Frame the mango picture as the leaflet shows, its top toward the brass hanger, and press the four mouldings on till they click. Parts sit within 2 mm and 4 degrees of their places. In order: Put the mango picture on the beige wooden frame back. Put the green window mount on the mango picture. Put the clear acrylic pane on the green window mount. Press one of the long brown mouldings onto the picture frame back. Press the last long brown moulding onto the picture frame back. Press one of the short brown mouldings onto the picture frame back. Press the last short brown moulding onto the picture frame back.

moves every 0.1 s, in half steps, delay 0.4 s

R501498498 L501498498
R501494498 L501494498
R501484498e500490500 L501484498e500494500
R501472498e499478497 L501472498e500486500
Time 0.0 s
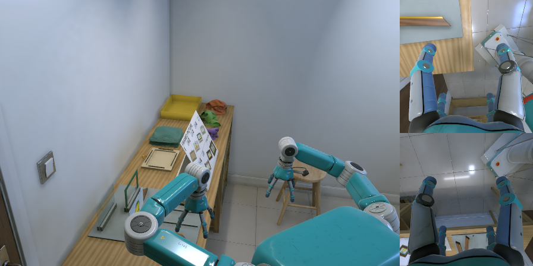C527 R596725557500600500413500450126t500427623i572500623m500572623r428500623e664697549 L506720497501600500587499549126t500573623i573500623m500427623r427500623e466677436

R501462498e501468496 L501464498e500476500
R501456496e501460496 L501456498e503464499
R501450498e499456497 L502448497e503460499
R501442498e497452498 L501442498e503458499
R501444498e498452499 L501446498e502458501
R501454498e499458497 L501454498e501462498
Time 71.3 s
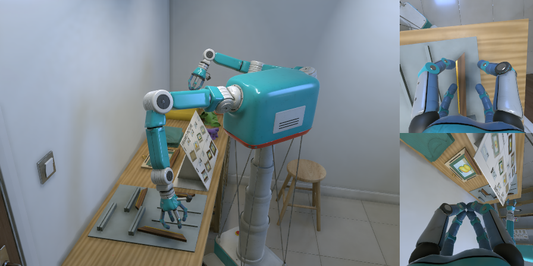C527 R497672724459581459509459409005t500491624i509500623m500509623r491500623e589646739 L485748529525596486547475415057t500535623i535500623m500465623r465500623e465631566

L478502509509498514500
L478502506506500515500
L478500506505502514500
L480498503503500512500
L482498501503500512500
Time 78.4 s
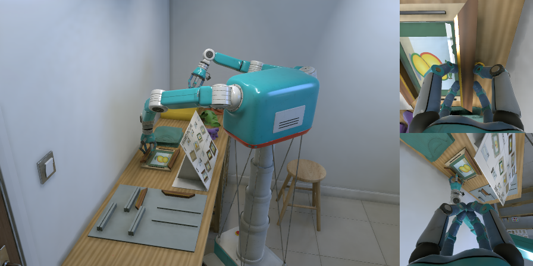C527 R497672724459581459509459409005t500491624i509500623m500509623r491500623e589646739 L437760691501600501417502444033t500523622i524500622m500476623r475500622e459659639

L501510498i459498468r541498469
L501508498i459498468r541498469
L501506498i459498468r541498469
L501508498i459498468r541498469
L501508498i459498468r541498469
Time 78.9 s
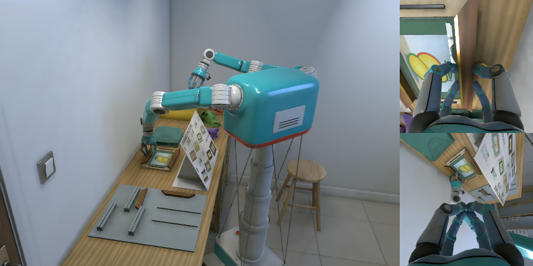C527 R497672724459581459509459409005t500491624i509500623m500509623r491500623e589646739 L438764692502600502417503444033t500523622i524500622m500476623r475500622e460663641

L500508497i459498468r541498469
L500508497i459498468r541498469
Li459498468r541498469
L500502497i459498468r541498469
L500496497i459498468r541498469
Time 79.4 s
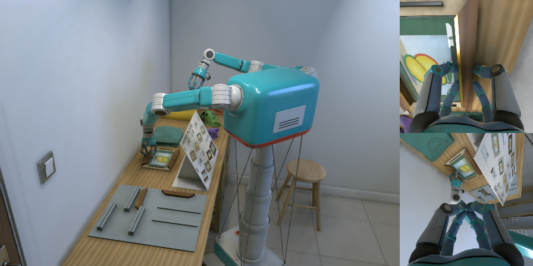C527 R497672724458581459509459409005t500491624i509500623m500509623r491500623e589646739 L438765692502600502417503444033t500523622i524500622m500476622r475500622e461664641

L500494497i459498468r541498469
Li459498468r541498469
Li459498468r541497469
Li459498468r541497469
L501496498500502500500t500476486i464498476m500537474r535498477
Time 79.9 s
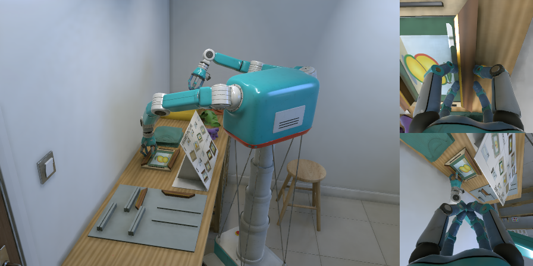C527 R497673724459581459509459409005t500491624i509500623m500509623r491500623e589646739 L438765692502600502417503444033t500523622i524500622m500476622r475500622e461664641

Lt500490496i484499494m500517493r515499494
L501498498t500501500i501500500m500499500r499500500
Lt500502500i502500500m500498500r498500500
L501496498t500503500i503500500m500497500r497500500
L501482498t500503500i503500500m500496500r496500500
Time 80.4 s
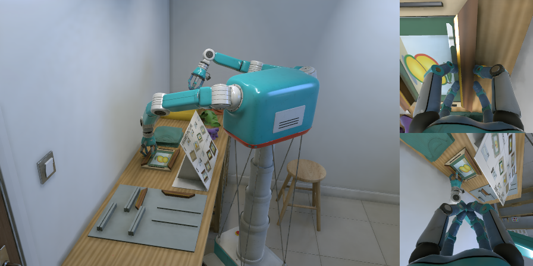C527 R497672724459581459509459409005t500491624i509500623m500509623r491500623e589646739 L438765692503600502417503444034t500523622i525500622m500476623r475500622e461664641

L501464496t500506500i505500500m500493500r495500500
L507452473500512500500t500506501i506500501r494500501
L516452442500526500500i504500501r496500501
L523460412500538500500r498500501
L530470393500548500500
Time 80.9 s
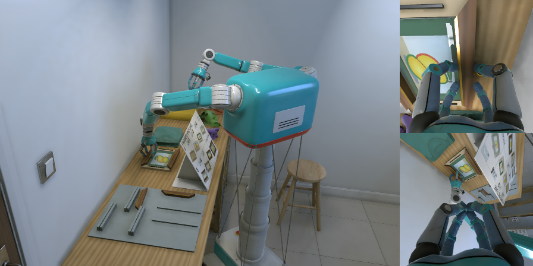C527 R497672724459581459509459409005t500491624i509500623m500509623r491500623e589646739 L438761692502600502417503444044t500529622i529500623m500471623r470500622e459661640

L533476382500552500500
L533478382500552500500t500501500i501500500
Re500500500 L533478382500552500500e496452415
L533478382500552500500m500499500r499500500
L534476383499552502500
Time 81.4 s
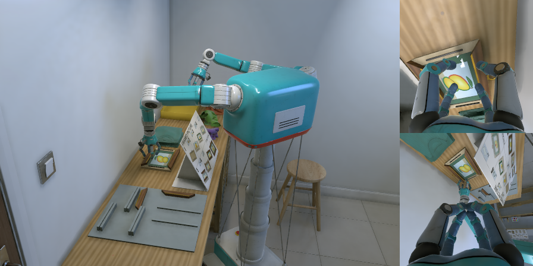C527 R497672724459581459509459409005t500491624i509500623m500509623r491500623e589646739 L444752665501600501402502483053t500533623i533500623m500467623r467500623e451645619

L537478383499552502500t500501500
L539480384498552499500
L540482385498552499500i501500500m500499500r499500500
L548484389500552500500
L557486393500552500500
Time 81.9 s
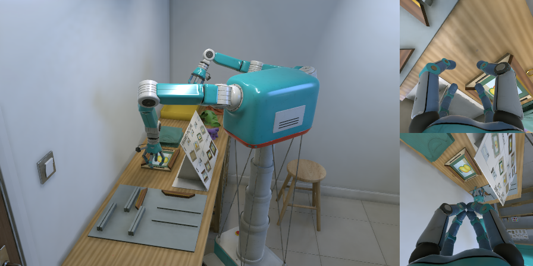C527 R497672724459581459509459409005t500491624i509500623m500509623r491500623e589646739 L453747633500600501405500531055t500534623i534500623m500466623r466500623e453633595

L570496412499548502500
L582506436497542500500
L582514466498532499500
L571518488500520500500
L551518495502512501500
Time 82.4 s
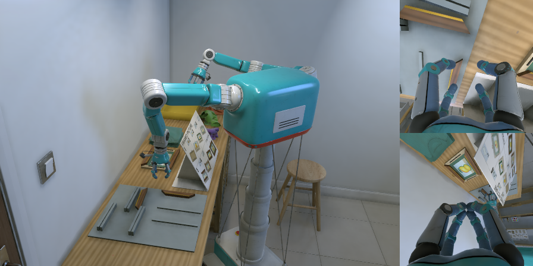C527 R497672724459581459510459409005t500491624i509500623m500509623r491500623e589646739 L467744608500600500427500568056t500535623i535500623m500465623r465500623e461626576

L530516497500506500500e495530504
L514510498
hold
L500498500
hold
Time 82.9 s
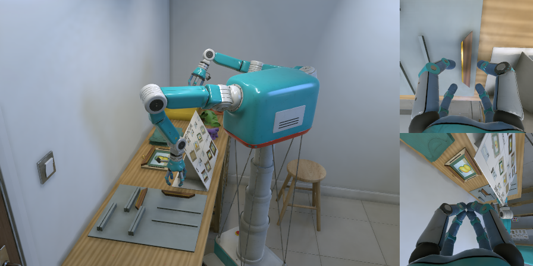C527 R497672724459581459509459409005t500491624i509500623m500509623r491500623e589646739 L483750603500600499441501581056t500535623i535500623m500465623r465500623e459633576

hold
L504538498502502501500
Re500500500 L508574496e489576514
L506570495500502500500e498572503
L502544497t500496500i495500500m500504500r505500500e502546497
L500526500t500495500i494500500m500505500e502528497
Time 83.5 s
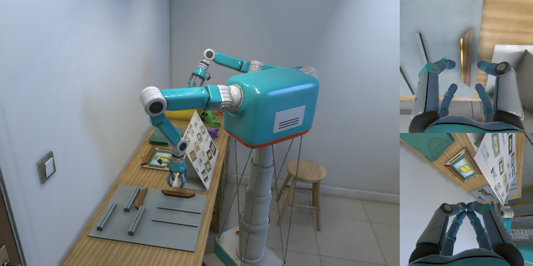C527 R497672724459581459509459409005t500491624i509500623m500509623r491500623e589646739 L484753603500600500441500581056t500535623i535500623m500465623r465500623e458637578

L500516500t500495500r505500500
L501508498t500495500i494500500m500505500r505500500
Lt500495500i494500500m500505500r505500500
L501496498t500495500i494500500m500505500r505500500
Lt500495500i499500500m500505500r505500500
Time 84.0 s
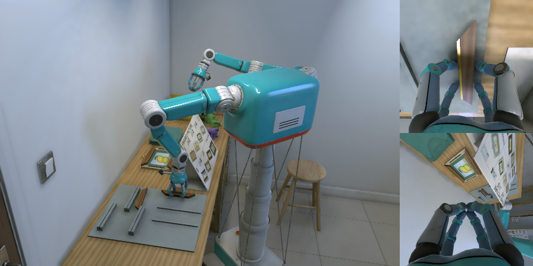C527 R497672724459581459509459409005t500491624i509500623m500509623r491500623e589646739 L484767603500600500442500581047t500530623i530500623m500469623r470500623e458650578

Lt500499500i497500499m500501500r502500500
Lt500486494i478500490m500519492r520500491
L500494500t500474485i462500476m500536478r536500477
L500478500t500466477i455500463m500544465r544500464
L494460498i457500465m500542468r542500467
L464452501t500469479m500542467
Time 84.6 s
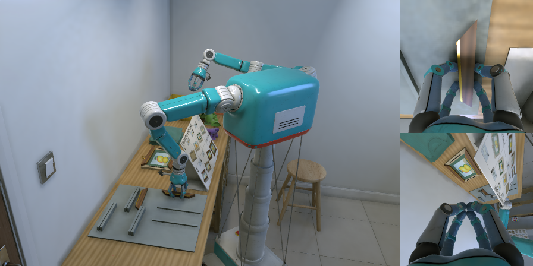C527 R497672724459581459509459409005t500491624i509500623m500509623r491500623e589646739 L484767603500600500442500581036t500525623i525500623m500475623r475500623e458650578

L430452503t500470480
L399460505
L382470507
L382478522
L389480539
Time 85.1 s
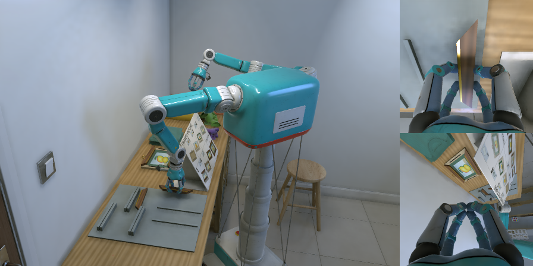C527 R497672724459581459509459409005t500491624i509500623m500509623r491500623e589646739 L477758603500600500442500581034t500523622i524500623m500476622r476500622e459639576

L415484574e480506547
L444488603
L472492621
L493496624
L504498625
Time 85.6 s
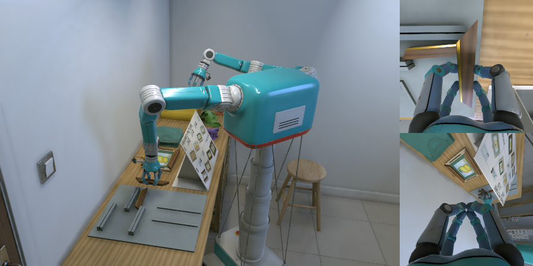C527 R497672724459581459509459409005t500491624i509500623m500509623r491500623e589646739 L447753613499600500442499581034t500523622i524500623m500476622r476500622e457634582

L513500627
L521502625503502500500
L527502625e497530592
L528502623
L528502623
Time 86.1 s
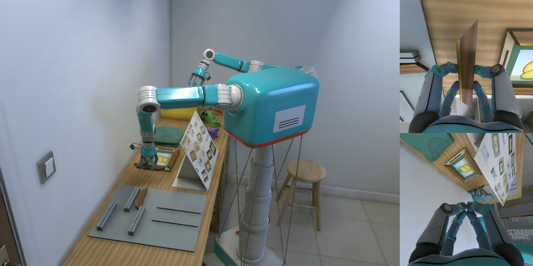C527 R497672724459581459509459409005t500491624i509500623m500509623r491500623e589646739 L445752650500600500442500582034t500523622i524500623m500476622r476500622e452642601

L528502623
L529502621
L528502620
L527502615
L525504598
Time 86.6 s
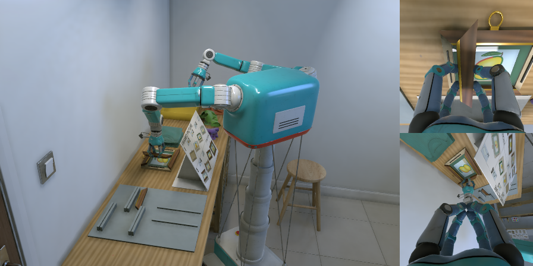C527 R497672724459581459509459409005t500491624i509500623m500509623r491500623e589646739 L452754681500600501443499582034t500523622i524500623m500476622r476500622e453651626

L519508579
L513514550
L507516525
L503510510
L502502501
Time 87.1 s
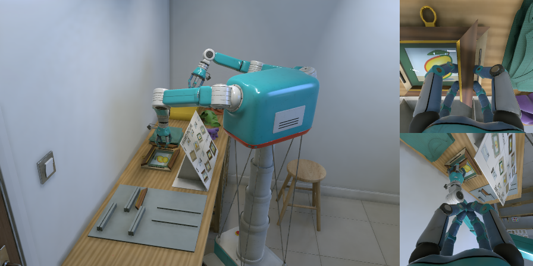C527 R497672724459581459509459409005t500491624i509500623m500509623r491500623e589646739 L459756709500600501443500582034t500523622i524500623m500476622r476500622e464661649

L501498498
hold
hold
L505504496
L508512496497500500500
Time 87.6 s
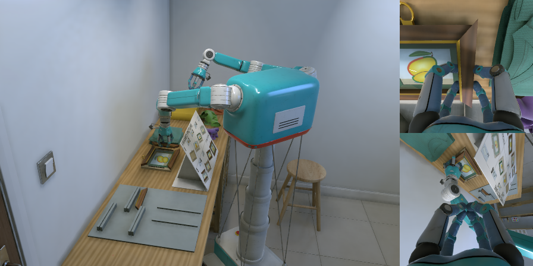C527 R497672724459581459509459409005t500491624i509500623m500509623r491500623e589646739 L460759713500600501443499582034t500523622i524500623m500476622r476500622e467664653

L506514495
L504512495
L501508496
L501506496
L501506496t500471481i457499465m501542466r542499467
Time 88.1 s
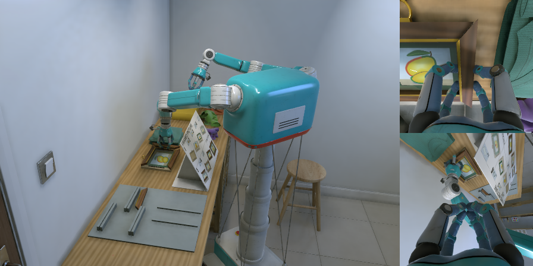C527 R497672724459581459509459409005t500491624i509500623m500509623r491500623e589646739 L461761712500600500443500582034t500523622i524500623m500476622r476500622e469666653

L502506497
L501508498
L500510497
L500508497
L501510496
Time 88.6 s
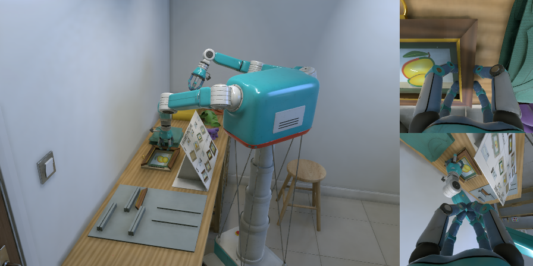C527 R497672724459581459509459409005t500491624i509500623m500509623r491500623e589646739 L461764712500600500443500582034t500523622i524500623m500476622r476500622e469668653

hold
L501508496
L501502496i457499466m501542467r542499467
L501496496i457499466m501542467r542499467
Li457499466m501542467r542499467
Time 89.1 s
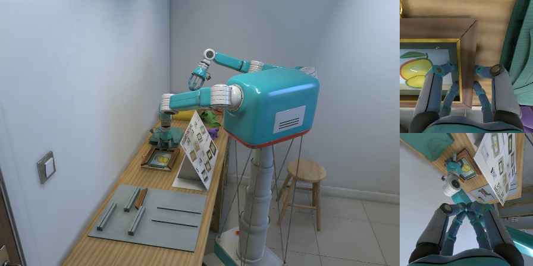C527 R497672724458581459509459409005t500491624i509500623m500509623r491500623e589646739 L461765712500600500443500582034t500523622i524500623m500476622r476500622e471669654

Li457499465m501542466r542499466
Li457499466m501542466r542499467
Li457499466m501542466r542499467
Lt500477487i464499476m501535477r535499477
Lt500492497i486500495m501514495r513500495
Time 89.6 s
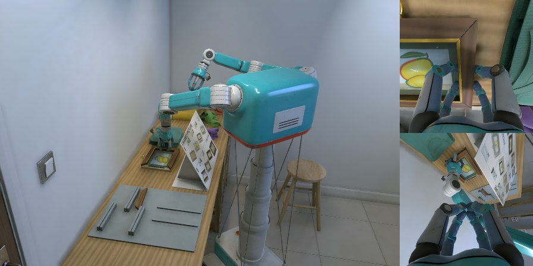C527 R497672724459581459509459409005t500491624i509500623m500509623r491500623e589646739 L461765712500600499443500582034t500523622i524500623m500476622r476500622e470668654

L500498497t500501500i501500500m500499500r499500500
Lt500502500i502500500m500498500r498500500
L500496497t500503500i503500500m500497500r497500500
L500480497t500503500i504500500m500496500r496500500
L499462492498498499500t500504500i506500500m500495500r495500500
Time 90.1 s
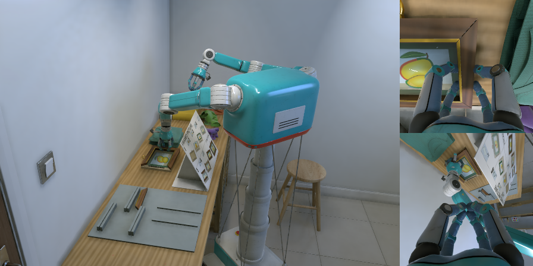C527 R497672724459581459509459409005t500491624i509500623m500509623r491500623e589646739 L461765712500600500443500582037t500525622i526500623m500474623r475500623e470668654

L492452464496490499500t500508500i508500500m500493500r492500500
L487456430493484502500t500506500i505500500m500495500r495500500
L481468401490478503500t500507500i507500500m500493500r493500500e452448440
L479480385489474502500
L479486377486472502500t500507500i507500500m500492500r493500500
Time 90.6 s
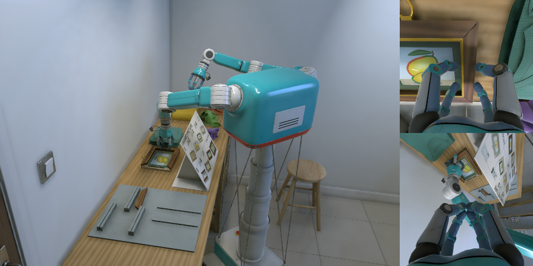C527 R497672724459581459509459409005t500491624i509500623m500509623r491500623e589646739 L459758706500600497439502579051t500533622i533500623m500468623r467500623e466663650

L480488376485474504500t500504500i504500500m500495500r496500500
L479486377486474505500t500507500i507500500m500492500r493500500
L477486376486472505500t500504501i505500500m500496500r495500500
L477486376486472505500t500507501i508500500m500492500r492500500
L476488378487474508500t500503500i504500500m500497500r496500500
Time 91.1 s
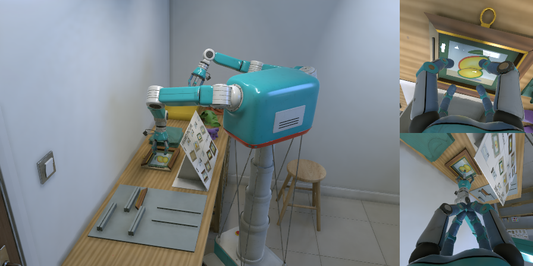C527 R497672724459581459509459409005t500491624i509500623m500509623r491500623e589646739 L454754678499599487424508564067t500540622i540500623m500460623r460500623e455651632

L476488378487474508500t500507500i508500500m500492500r492500500
L477486376487474508500t500504500i504500500m500496500r496500500
L477484376486474509500t500508500i508500500m500492500r492500500e501472438
L479486377486474509500t500503500i503500500m500497500r497500500e506472442
L478486382487474510500t500508500i508500500m500492500r492500500e508474442
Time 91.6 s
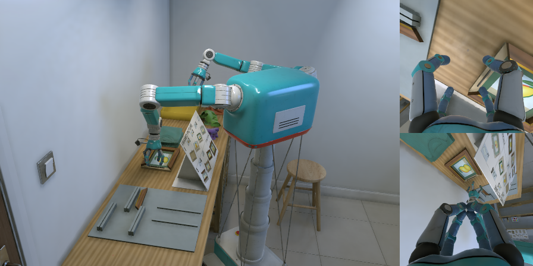C527 R497672724459581459509459409005t500491624i509500623m500509623r491500623e589646739 L447751641498596473408509539084t500549623i549500623m500451623r451500623e451644611

L479488385487476510500t500502500i503500500m500497500r497500500
L482490400490480510500t500507500i507500500m500493500r493500500
L485492419491484508500t500501500i502500500m500498500r498500500
L492498444494490505500t500505500i505500500m500495500r495500500
L495504466496494502500
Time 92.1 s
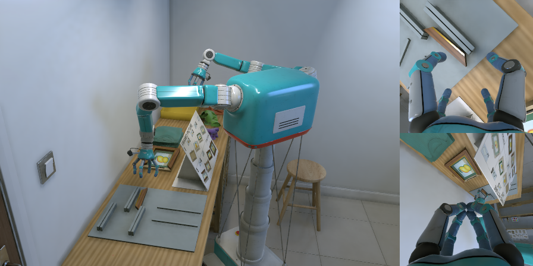C527 R497672724459581459509459409005t500491624i509500623m500509623r491500623e589646739 L441748612497593462402504517099t500557623i556500623m500444623r444500623e453637595

L496504485
L499500494
L501498498
hold
hold
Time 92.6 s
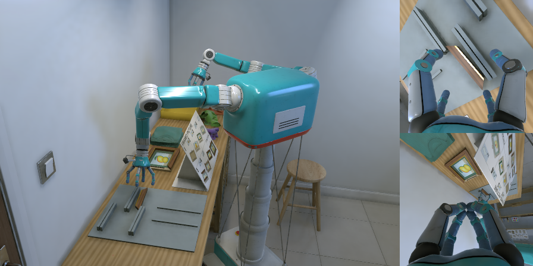C527 R497672724459581459509459409005t500491624i509500623m500509623r491500623e589646739 L438749598497590457400500508109t500562623i561500624m500439623r439500623e454636590

hold
L498512499
L497528500500500503500
L498540499
L500544497
L506534492500502500500
L514516488
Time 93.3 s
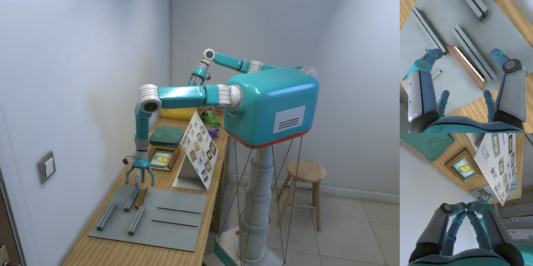C527 R497672724459581459509459409005t500491624i509500623m500509623r491500623e589646739 L438751598497590457400500508110t500562623i561500624m500439623r439500623e453639591

L519504484
L523498479
L523498479
L523498479
L523496479
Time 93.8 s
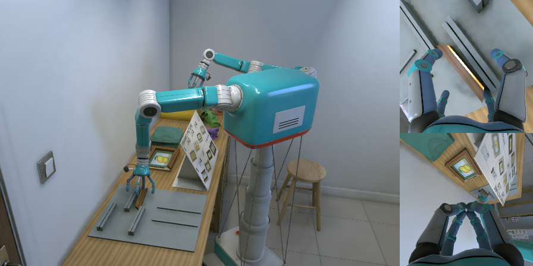C527 R497672724459581459509459409005t500491624i509500623m500509623r491500623e589646739 L440760596496590458400500509110t500562623i561500624m500439623r438500623e453644593

L523496479e501492496
L521496481
L518496486
L509492492
L500484500
